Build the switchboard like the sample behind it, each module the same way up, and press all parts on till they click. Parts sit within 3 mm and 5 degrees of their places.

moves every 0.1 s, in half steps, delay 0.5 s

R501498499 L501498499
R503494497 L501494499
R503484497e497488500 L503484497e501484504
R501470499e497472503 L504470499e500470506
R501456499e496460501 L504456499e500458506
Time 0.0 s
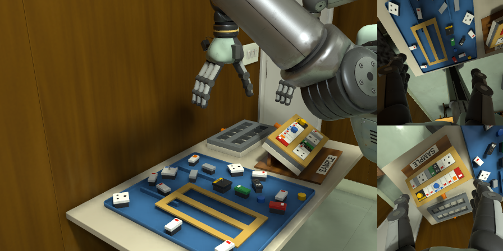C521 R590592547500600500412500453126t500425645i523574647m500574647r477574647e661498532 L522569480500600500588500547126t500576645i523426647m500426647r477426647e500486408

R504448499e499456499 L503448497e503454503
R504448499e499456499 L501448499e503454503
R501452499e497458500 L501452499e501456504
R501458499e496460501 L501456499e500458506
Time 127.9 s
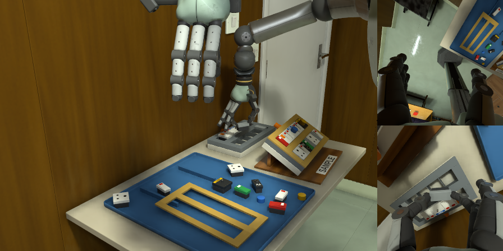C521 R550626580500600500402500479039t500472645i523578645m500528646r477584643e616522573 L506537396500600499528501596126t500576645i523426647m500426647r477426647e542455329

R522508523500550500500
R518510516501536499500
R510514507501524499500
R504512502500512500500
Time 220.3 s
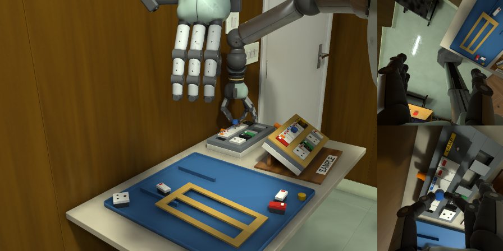C521 R544630602501600500599499483015t500482645i523577645m500515646r477578645e599518570 L506537396500600499528501596126t500576645i523426647m500426647r477426647e542455329

hold
hold
hold
R502496496
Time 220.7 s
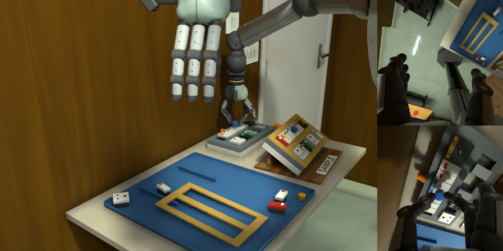C521 R545631602500600500599500484015t500482645i523577645m500515646r477578645e600518570 L506537396500600499527501596126t500576645i523426647m500426647r477426647e542455329

hold
R502496496
hold
hold
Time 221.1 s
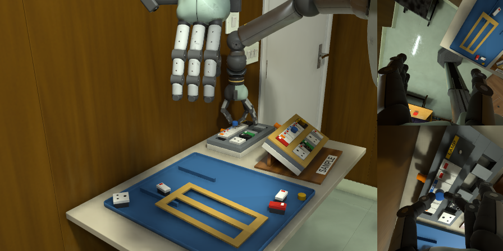C521 R544631601500600500599500484015t500482645i523577645m500515646r477578645e599518570 L506537396500600499528501596126t500576645i523426647m500426647r477426647e542455329

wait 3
R503502500
R503506503
R503508503
R503508500
R503508497
R502506496
R500504497
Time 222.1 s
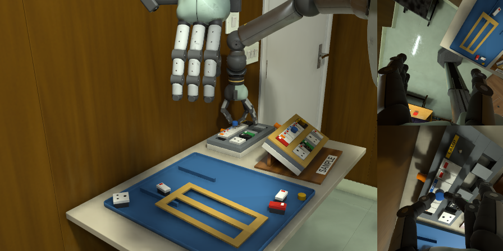C521 R545632602500600500599500484015t500482645i523577645m500515646r477578645e599518570 L506537396500600499528501596126t500576645i523426647m500426647r477426647e542455329

R501502499
hold
hold
hold
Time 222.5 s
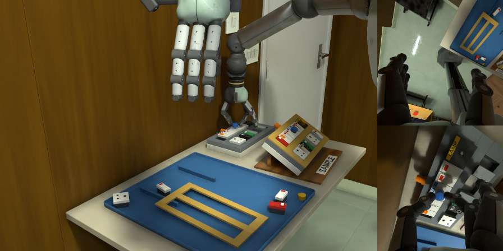C521 R545634602500600500599500484015t500482645i523577645m500515646r477578645e598520570 L506537396500600499528501596126t500576645i523426647m500426647r477426647e542455329

R502498496t500507497m500489496
R500500497t500499500m500499500
Rm500501500
hold
Rt500499500
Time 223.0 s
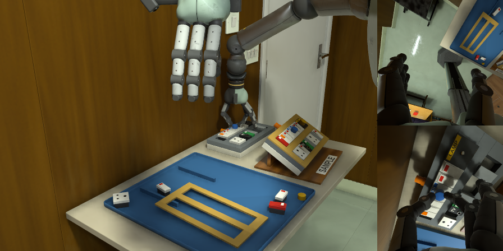C521 R545635602500600500599500484015t500482645i523577645m500515646r477578645e598520570 L506537396500600499528501596126t500576645i523426647m500426647r477426647e542455329

R503494497i500502499m500501500r500502499
R503486497t500496500m500503500
R503480497
R502478496t500498500i500506497m500503500r500506497
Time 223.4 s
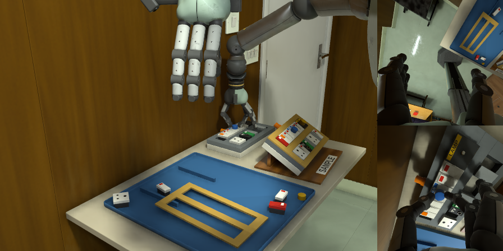C521 R545635602500600500599500484019t500480645i523577645m500517647r477578645e598520570 L506537396500600499528501596126t500576645i523426647m500426647r477426647e542455329

R502480496i500512493r500512493
R501488499i500514492m500502500r500514492
Ri500516490r500512492
Ri500510493r500510493
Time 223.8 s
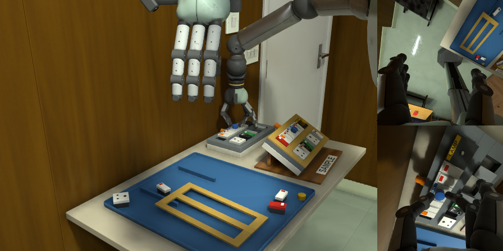C521 R545634602500600500599500484023t500478645i523579644m500519647r477579644e599519570 L506537396500600499528501596126t500576645i523426647m500426647r477426647e542455329

Ri500508494r500508494
Rt500502500i500506495m500498500r500507495
R502496496t500505500i500504497m500495500
hold
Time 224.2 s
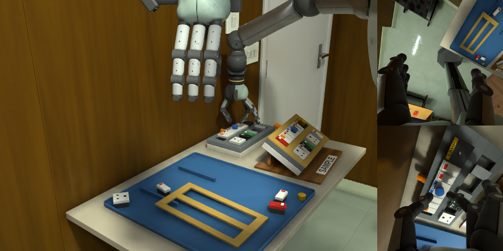C521 R545631602500600500599500484027t500477645i523591638m500521647r477591637e599518570 L506537396500600499528501596126t500576645i523426647m500426647r477426647e542455329

R502498496t500505500m500495500
Rt500505500m500495500
R502498496t500505500m500495500
R499498496t500505500m500495500
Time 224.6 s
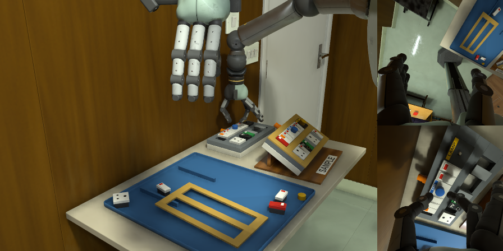C521 R545631602500600500599500484026t500477645i523602630m500521647r477602630e599518570 L506537396500600499528501596126t500576645i523426647m500426647r477426647e542455329

Rt500505500m500495500
Rt500505500m500495500
Rt500505500m500495500
R503500497t500505500m500495500
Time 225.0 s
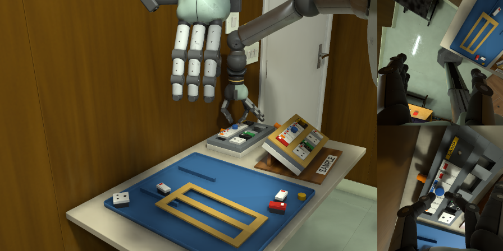C521 R545631602500600500599500484014t500483645i523603629m500515647r477603629e600518570 L506537396500600499528501596126t500576645i523426647m500426647r477426647e542455329

R503508497t500505500m500496500
R503516497t500502499m500496498
R500520497t500506498i500498502m500490496r500498502
R501526499t500505498i500496504m500491497r500496504
